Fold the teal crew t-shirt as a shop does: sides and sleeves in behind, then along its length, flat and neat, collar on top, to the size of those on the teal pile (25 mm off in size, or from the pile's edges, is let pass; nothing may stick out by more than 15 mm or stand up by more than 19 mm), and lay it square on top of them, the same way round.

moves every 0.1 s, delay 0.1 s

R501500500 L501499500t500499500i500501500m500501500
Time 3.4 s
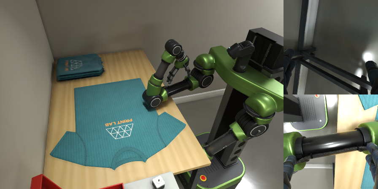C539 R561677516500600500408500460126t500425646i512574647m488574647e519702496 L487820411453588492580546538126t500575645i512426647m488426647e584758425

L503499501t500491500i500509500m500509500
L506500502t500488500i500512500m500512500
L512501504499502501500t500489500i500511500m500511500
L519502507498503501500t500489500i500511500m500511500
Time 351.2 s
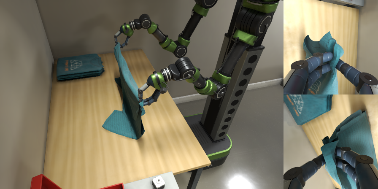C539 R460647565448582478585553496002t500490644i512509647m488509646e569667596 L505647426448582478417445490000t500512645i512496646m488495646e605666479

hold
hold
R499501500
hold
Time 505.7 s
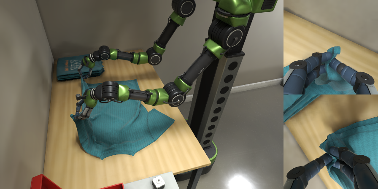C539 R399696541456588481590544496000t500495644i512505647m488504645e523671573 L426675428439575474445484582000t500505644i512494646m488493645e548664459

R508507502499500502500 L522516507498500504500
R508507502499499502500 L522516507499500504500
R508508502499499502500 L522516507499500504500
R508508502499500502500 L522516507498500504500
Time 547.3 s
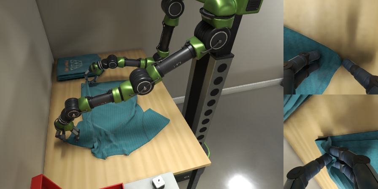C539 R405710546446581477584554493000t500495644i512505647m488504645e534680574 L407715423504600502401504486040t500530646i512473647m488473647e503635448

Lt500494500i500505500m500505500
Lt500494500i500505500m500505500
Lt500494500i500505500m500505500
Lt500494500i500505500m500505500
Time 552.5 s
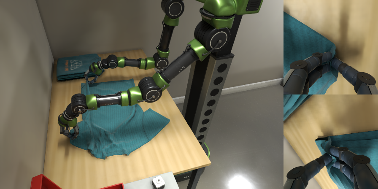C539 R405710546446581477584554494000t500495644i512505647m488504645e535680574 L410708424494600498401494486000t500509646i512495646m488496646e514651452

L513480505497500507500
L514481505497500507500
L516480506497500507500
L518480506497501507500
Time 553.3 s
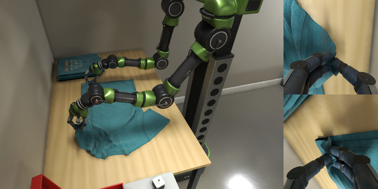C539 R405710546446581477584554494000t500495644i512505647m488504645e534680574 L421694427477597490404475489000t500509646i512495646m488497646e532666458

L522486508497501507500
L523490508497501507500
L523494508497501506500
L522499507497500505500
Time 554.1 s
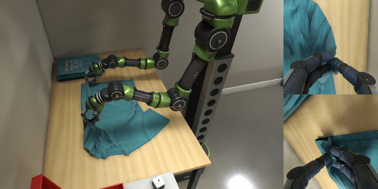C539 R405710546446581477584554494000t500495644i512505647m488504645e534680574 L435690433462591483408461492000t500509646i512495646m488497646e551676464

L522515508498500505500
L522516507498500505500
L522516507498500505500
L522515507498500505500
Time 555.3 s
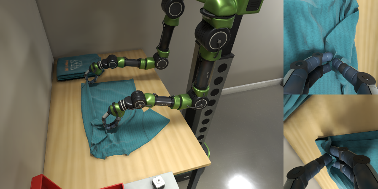C539 R405710546446581477584554494000t500495644i512505647m488504645e534680574 L457707440450584478415448495000t500509646i512495646m488497646e584681473

L508507502
L506505502
hold
hold
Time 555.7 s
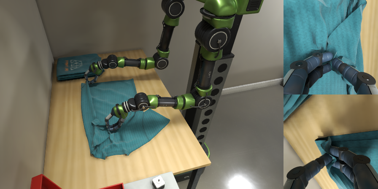C539 R405710546446581477584554494000t500495644i512505647m488504645e534680574 L459710440449583478415447495000t500509646i512495646m488497646e587680473

hold
hold
hold
L500500500
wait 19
L501498500
L501497500
L503494500500501499500
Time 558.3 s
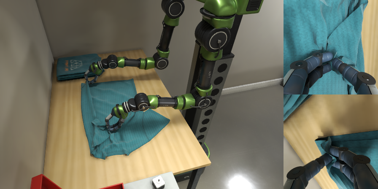C539 R405710546446581477584554494000t500495644i512505647m488504645e534680574 L459710440449583478415447495000t500509646i512495646m488497646e587680473

L504492500
L506490501500502498500
L508491501500502497500
L509492501500503496500
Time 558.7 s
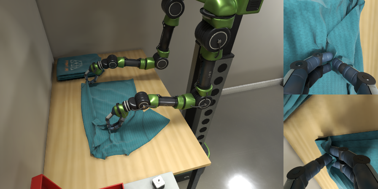C539 R405710546446581477584554494000t500495644i512505647m488504645e534680574 L461707441450584479414448496000t500509646i512495646m488497646e587680473

L510493501500503496500
L510496502500502496500
L511499502501501496500
L512502502501500496500
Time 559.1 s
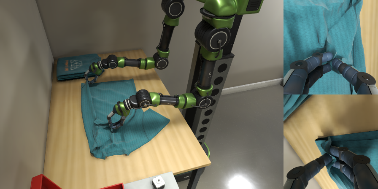C539 R405710546446581477584554494000t500495644i512505647m488504645e534680574 L464705441454587480412453499000t500509646i512495646m488497646e588680474

L512503502502500496500
L511504502
L509505502501500497500
L507505502
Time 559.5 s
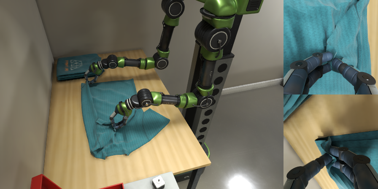C539 R405710546446581477584554494000t500495644i512505647m488504645e534680574 L468707442458589482410457498000t500509646i512495646m488497646e590680474

hold
hold
L502500500
hold
hold
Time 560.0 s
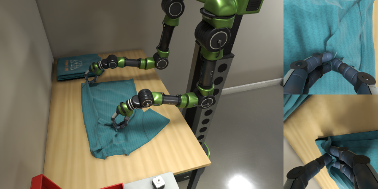C539 R405710546446581477584554494000t500495644i512505647m488504645e534680574 L469708442459590482409458498000t500509646i512495646m488497646e590680474

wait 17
Rt500522485i500480488m500483490 L500499500501500500500t500473483i500518490m500518489
Rt500499497i500503497m500504499 Lt500497495i500496498m500495498
Rt500476502i500522500m500520501 Lt500522500i500474501m500472501
Rt500473502i500529500m500527501 L501500500t500529500i500473501m500472501
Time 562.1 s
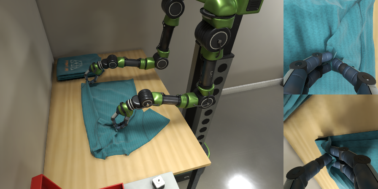C539 R405710546446581477584554494000t500494643i512506646m488505645e534680574 L469708442459590483409458498000t500509645i512493646m488496646e590680474

Rt500471502i500528500m500527501 Lt500530501i500472500m500470500
Rt500486501i500515500m500516501 L501500500500501499500t500514500i500486500m500485500
Rt500495500i500505500m500507500 Lt500504500i500494500m500493500
L501499500t500499500m500499500
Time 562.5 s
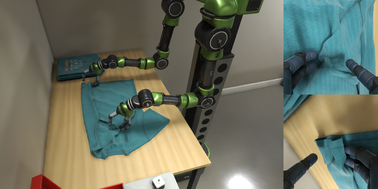C539 R405710546446581477584554494052t500465645i512534646m488533646e534680574 L469708442459590483409459498057t500538645i512464647m488465646e590680474

R502499500
R504499501500500498500 L504498501501500499500i500501500
R506498501501500497500 L506498502501500498500
R509496503502500496500 L510497503501500497500
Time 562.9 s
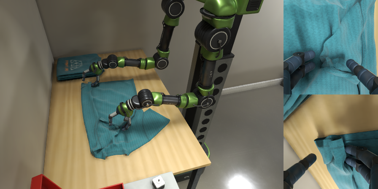C539 R406710546448582477585553494053t500464645i512535647m488535646e534680574 L470708442461591484408460498057t500538645i512463647m488464646e590680474

R512495503502500496500 L512496503501500497500
R515495504502500496500 L514496503501500497500
R517495504502500496500 L514496503502500497500
R518494505502500495500 L512495502502500497500
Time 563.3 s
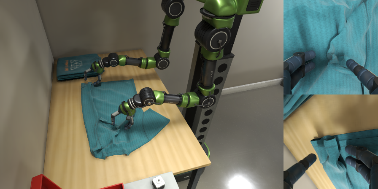C539 R410708547452585479587548495053t500465645i512535647m488535646e537680575 L474707443464592485407464497057t500538645i512464647m488464646e592680475

R518493505502500495500 L509495500501500497500
R518493504503500494500 L506494498501500496500
R518493504503499493500 L504494497502500495500
R519492503504499492500 L503493495503500494500
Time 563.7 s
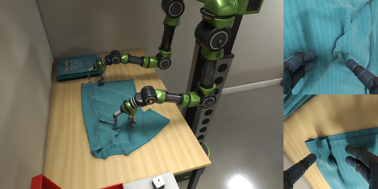C539 R417706549458589482591542497053t500465645i512535647m488535646e539680575 L477705443469594487405468497057t500538645i512464647m488464646e591680475

R519492503504499492500 L503493494503500494500
R521491503504499492500 L503492492503500493500
R522491503504499491500 L503492491502500494500
R523490503503499491500 L504491490502500494500
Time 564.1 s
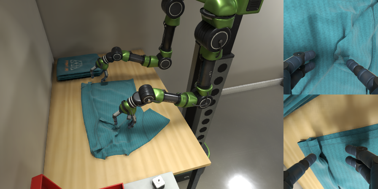C539 R424704550467593486594533500053t500465645i512535647m488535646e540680576 L478703441476597490403476496057t500538645i512464647m488464646e586681474

R523489503503499491500 L504490489502500494500
R524489503504499492500 L505489488503500494500
R525488502504499492500 L505489487503500494500
R527488502504499491500 L506488486503500494500
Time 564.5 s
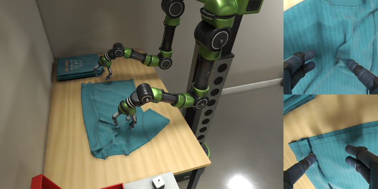C539 R432700551477597490597524502053t500465645i512535647m488535646e541681576 L479699436483598494402483495057t500538645i512464647m488464646e580681472

R527487502504499491500 L506487485502500494500
R528486502504499491500 L506487484502500493500
R529486502504499492500 L506487483502500493500
R530485502504499492500 L505486482503500494500
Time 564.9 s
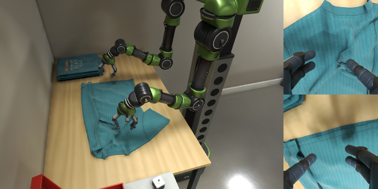C539 R441696552486599494599514504053t500465645i512535647m488535646e542681576 L481696432490599496401490495057t500538645i512464647m488464646e575681469

R531485502504499491500 L506486481503500494500
R532484502504499491500 L506485480503500494500
R531485502503499491500 L506486481502500494500
R522489501 L504489487
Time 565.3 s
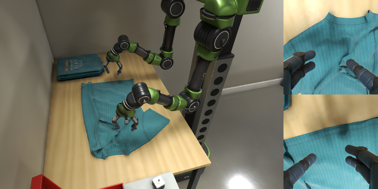C539 R453690552497600499600503506053t500465645i512535647m488535646e543681576 L483690424498600500400498495057t500538645i512464647m488464646e566679463

R511495501501500497500
L502498499500500499500
hold
R500499500
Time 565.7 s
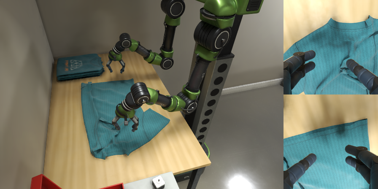C539 R456689553500600500600500506053t500465645i512535647m488535646e543681576 L484689422500600500400500495057t500538645i512464647m488464646e564679462

B499500500
B491500500
B476500500
B461500500
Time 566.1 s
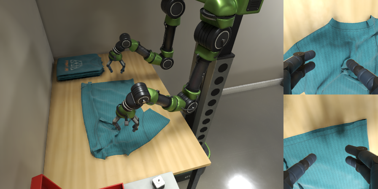C539 R457689553500600500600500506053t500465645i512535647m488535646e544681576 L485690423501600500400501495057t500538645i512464647m488464646e565679462

B452500500
B450500500
B457500500
B471500500
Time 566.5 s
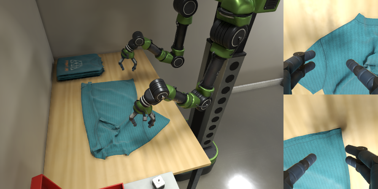C539 R481688561499600500600501506053t500465645i512535647m488535646e566681583 L509688430499600500400499495057t500538645i512464647m488464646e588679469

L493503498 B488500500
hold
hold
hold
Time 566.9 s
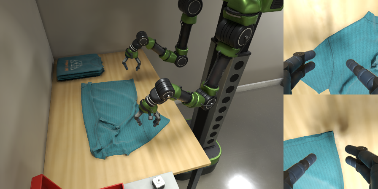C539 R482689561500600500600500506053t500465645i512535647m488535646e569681584 L509689430500600500400500495057t500538645i512464647m488464646e590679470

hold
hold
hold
hold
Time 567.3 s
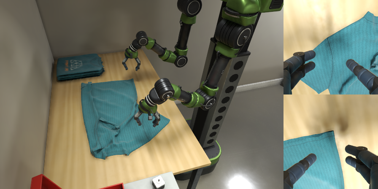C539 R483689561499600500600501506053t500465645i512535647m488535646e569681584 L510689431500600500400500495057t500538645i512464647m488464646e590679470

hold
hold
hold
hold
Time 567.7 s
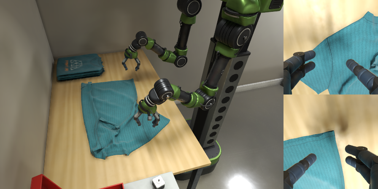C539 R482689561500600500600500506053t500465645i512535647m488535646e569681584 L510689431500600500400500495057t500538645i512464647m488464646e590679470

R501501501 L501501501
R500504500 L500504501500499500500
R500510500 L499510501
R501515500500499501500 L499515501500498500500
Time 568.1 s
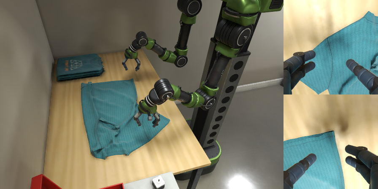C539 R482690561500600500600500506053t500465645i512535647m488535646e570681584 L510690431500600500400500494057t500538645i512464647m488464646e591679470

R501521501 L499521501500497500500
R501525501499499501500 L499524501500496500500
R500527500499499501500 L498526502499495500500
R500528500499498501500 L497527502499495501500
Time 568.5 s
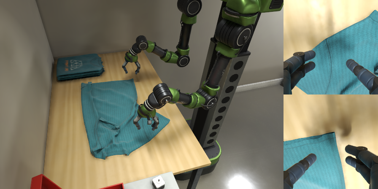C539 R482699561499600499600501507053t500465645i512535647m488535646e575681586 L509699431501600500401501489057t500538645i512464647m488464646e594679472

R500528500 L497528502500496501500
R501528501500499502500 L498527501500496501500
R501525501500499502500 L498525501500496500500
R501520500 L499521501
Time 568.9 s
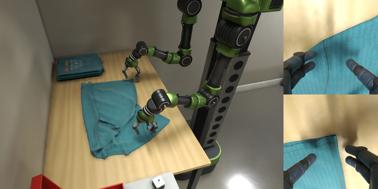C539 R482708561498600499600502508053t500465645i512535647m488535646e578681587 L508707431500600500401500485057t500538645i512464647m488464646e596680474

R500514500 L499514501499498500500
R500509500 L500509501
L500504501500499501500
hold
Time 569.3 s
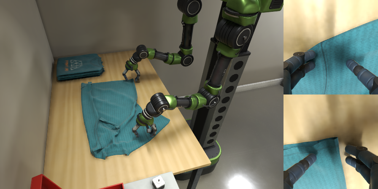C539 R482713561497600499600503509053t500465645i512535647m488535646e581680588 L507713432500600500402500482057t500538645i512464647m488464646e598680475

R501500500
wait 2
R501500501 L501500500
R501501501 L501501500
L501503501
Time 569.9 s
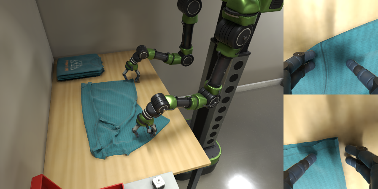C539 R482713561497600499600503509053t500465645i512535647m488535646e581680588 L507713432500600500402500482057t500538645i512464647m488464646e598680475

R501502500 L501504501
R501502500 L501504501
R501503500 L501503500
R500503500 L500503500
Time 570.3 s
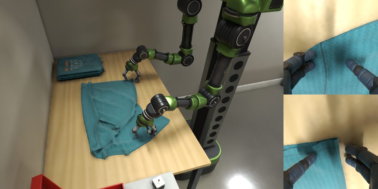C539 R482714561497600499600503509053t500465645i512535647m488535646e581680588 L507714432500600500402500482057t500538645i512464647m488464646e598680475

R500503500 L500504500
R500503500 L501504500
R501503500
L501503500
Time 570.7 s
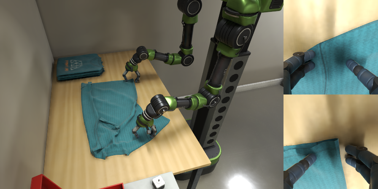C539 R482715561497600499600503509053t500465645i512535647m488535646e581680588 L507715432500600500402500482057t500537645i512464647m488463646e598680475

R501503500
Lm500500501
Lt500500501
hold
Rm500500501
Ri500500501
hold
Rt500505500i500495500m500495500 Lt500495500i500505500m500505500
R500502500i500495500
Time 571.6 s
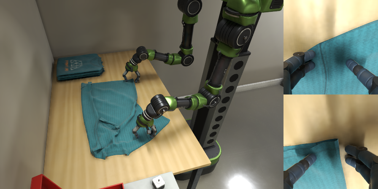C539 R482715561497600499600503509053t500465645i512534646m488534646e581680588 L507715432500600500402500482056t500537646i512464647m488464647e598680475

Rt500505500 L501503501t500494500i500505500
Rt500505500i500495500m500495500 Lt500494500i500505500m500505500
R500501500t500505500m500495500 Lt500494500i500505500m500505500
Rt500505500m500495500 L501502500t500494499i500505500m500505500
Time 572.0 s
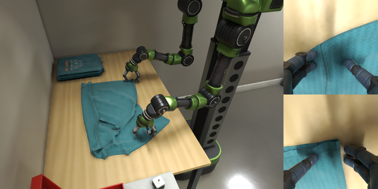C539 R482715561497600499600503509045t500470646i512532646m488531646e581680588 L507715432500600500402500482048t500533646i512468647m488467646e598680475

Rt500505500i500495500m500495500 L501503500t500494499i500505500m500505500
Rt500505500m500495500 Lt500494500i500505500m500505500
Rt500505500m500496500 Li500505500m500505500
R501502500t500505500i500496500m500496500 Lt500495500i500505500m500505500
